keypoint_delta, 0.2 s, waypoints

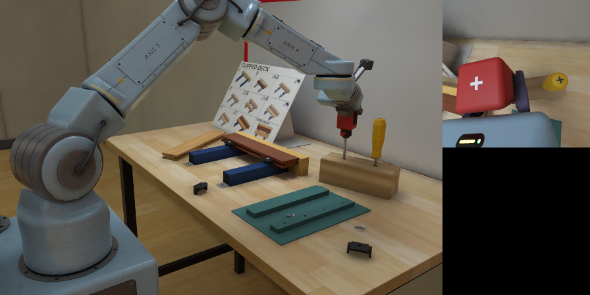R 353 224 1012, 53 55 64, 77 0 -64, 41. Base. Camera 431, 0 31 95, 100 0 0

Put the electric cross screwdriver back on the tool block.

R500522499505499496491501508 B500500500
